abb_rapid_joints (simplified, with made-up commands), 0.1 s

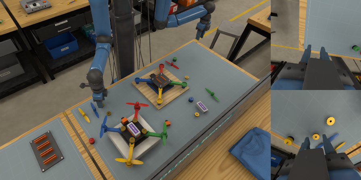R joints 30 -6 106 0 -99 -90, 354 -374 839, 0 0 -100, 86 -50 0, 46. L joints 67 -9 121 0 -112 -57, 191 480 910, 0 0 -100, 18 -98 0, 33. Torso joints 748. Base. Camera 984 -478 1720, -55 29 -78, 47 88 0
T_ROB_R: MoveAbsJ [30.0,-6.3,105.6,0.0,-99.3,-89.8], v10, fine, tool0;
T_ROB_R: g_MoveTo 46.0;
T_ROB_L: MoveAbsJ [67.3,-9.2,121.3,0.0,-112.2,-57.0], v10, fine, tool0;
T_ROB_L: g_MoveTo 33.3;
Set_torso [748.1];
Set_base [0.0,0.0,0.0];

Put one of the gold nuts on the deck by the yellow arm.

T_ROB_R: MoveAbsJ [29.9,-6.4,102.6,0.0,-96.2,-89.7], v150, fine, tool0;
Set_base [0.0,-0.1,0.0];
